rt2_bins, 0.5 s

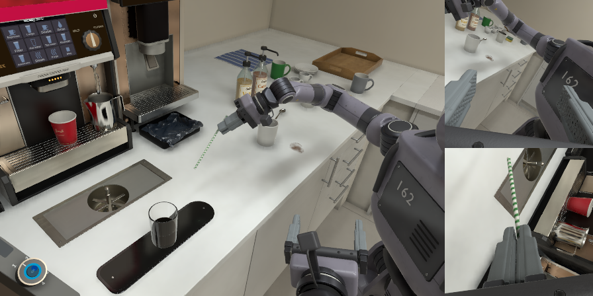R 527 -390 1114, 79 1 -62, 60 23 77, 5. L 390 82 1199, -40 -91 -7, -89 37 26, 94. Camera 641 455 1629, -11 -81 -57, -99 9 7

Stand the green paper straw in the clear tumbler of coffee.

0 156 174 154 70 130 172 238 128 128 128 128 128 128 0
